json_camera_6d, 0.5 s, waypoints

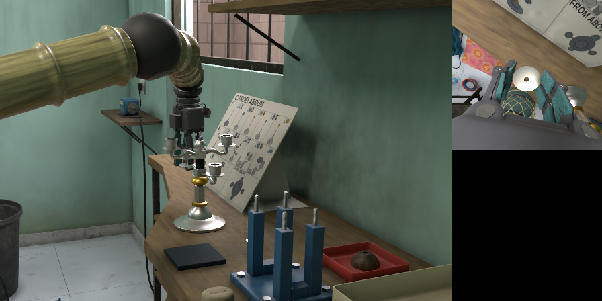R -100 28 1505, 0 98 20, 57 17 -81, 50. Camera 1259, 1 -98 -20
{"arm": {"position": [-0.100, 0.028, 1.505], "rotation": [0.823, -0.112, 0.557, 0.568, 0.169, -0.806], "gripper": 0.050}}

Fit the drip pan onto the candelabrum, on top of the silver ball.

{"arm": {"position": [-0.110, -0.058, 1.428], "rotation": [0.823, -0.107, 0.558, 0.568, 0.168, -0.806], "gripper": 0.045}}
